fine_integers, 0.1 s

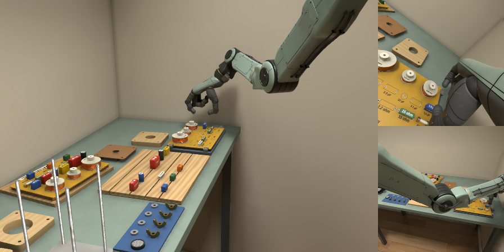R 617 -462 86, 4 0 -100, 100 6 4, 32, tips 21 22 132, 21 93 137, 8 53 89, -13 48 79. Camera 57 906 503, 39 -87 -30, -91 -41 -1
61713,-46222,8612,21352,22719,446,3156,2139,2196,13151,2069,9270,13682,816,5253,8950,-1299,4848,7927

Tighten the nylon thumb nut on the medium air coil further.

62173,-46028,8494,21306,22800,465,2226,2239,2896,12851,2269,8370,12982,813,5215,8944,-1309,4839,7881
